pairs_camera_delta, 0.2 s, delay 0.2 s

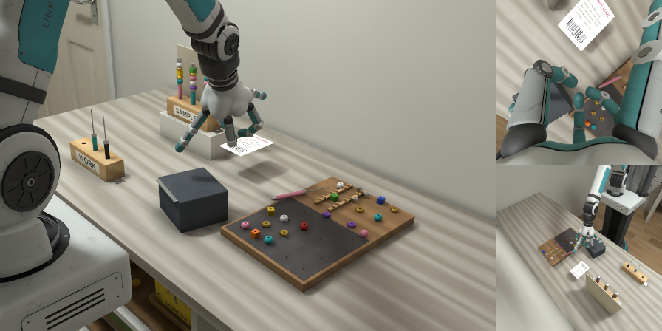R -32 -67 1139, 11 64 76, 62 56 -55, 20, tips 0 -18 133, 113 -37 129, 11 15 133, -11 14 133, -113 -37 129. Base. Camera 622, 3 -89 -46

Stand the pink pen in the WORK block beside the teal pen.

position x=+86 y=+63 z=+22 rotation rx=-18.7 ry=+5.4 rz=+13.2 grip=+1 thumb thumb_x=+0 thumb_y=+0 thumb_z=+0 index index_x=-1 index_y=+0 index_z=+1 middle middle_x=+0 middle_y=+0 middle_z=+0 ring ring_x=+0 ring_y=+0 ring_z=+0 little little_x=+0 little_y=+0 little_z=+0 | base forward=+0 left=+0 turn_left=+0.0
